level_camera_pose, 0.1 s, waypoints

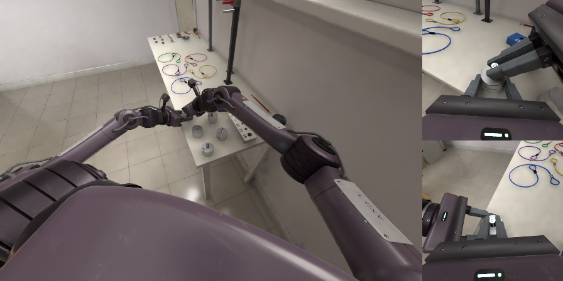R -119 474 515, -57 64 52, 67 0 74, 12. L -124 515 512, 59 53 61, 72 0 -69, 50. Camera 533, 0 82 57, 100 0 0
R470618379443564552567500574012 L469629378559553561572500431050

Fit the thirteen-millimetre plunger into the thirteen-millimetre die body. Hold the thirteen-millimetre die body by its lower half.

R470619379443565551567500574038 L469629378559554561572500431040
